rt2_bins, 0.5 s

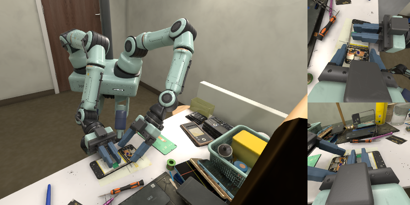R 536 187 23, 74 65 -18, 66 -75 0, 19. L 485 225 21, 48 -56 -67, -75 -66 0, 72. Camera 938 299 477, -87 0 -49, -5 100 8

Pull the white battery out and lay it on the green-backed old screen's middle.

0 132 132 135 128 128 128 207 128 129 125 128 128 128 82
